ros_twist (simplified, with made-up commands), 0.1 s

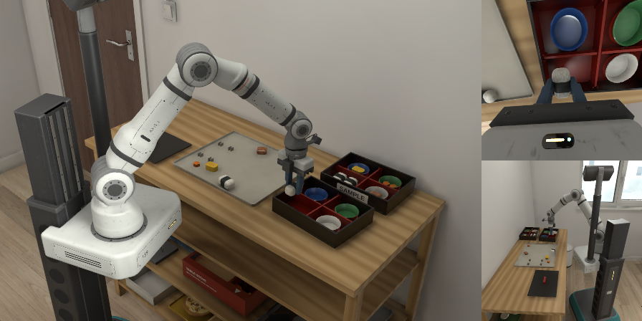R 481 356 92, 0 0 -100, 92 -39 0, 33. Base. Camera 911 -1049 1073, -34 78 -52, 92 40 0

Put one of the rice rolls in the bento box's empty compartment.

twist: {linear: {x: 0.003, y: -0.005, z: -0.023}, angular: {x: 0.00, y: 0.00, z: 0.00}}
gripper: {position: 0.031}
cmd_vel: {linear: {x: 0.000, y: 0.000}, angular: {z: 0.00}}
